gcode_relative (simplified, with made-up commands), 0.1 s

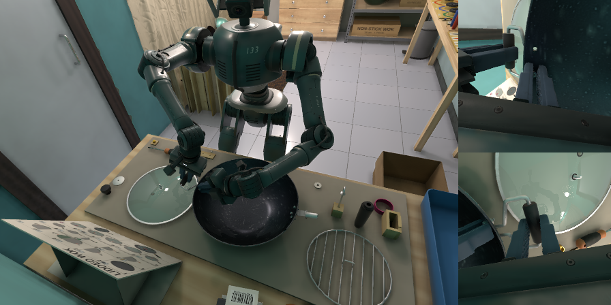R 528 -48 110, 0 -32 -95, 1 -95 32, 17. L 540 21 94, -6 -86 -50, 16 49 -86, 7. Base. Camera 951 367 748, -63 -35 -69, -39 91 -10

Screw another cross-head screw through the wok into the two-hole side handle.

T1 G91 G1 X0.0 Y0.0 Z0.0 A0.0 B0.0 C0.0 S0.2
T2 G91 G1 X0.1 Y0.1 Z0.5 A-0.2 B0.0 C-0.2 S18.0
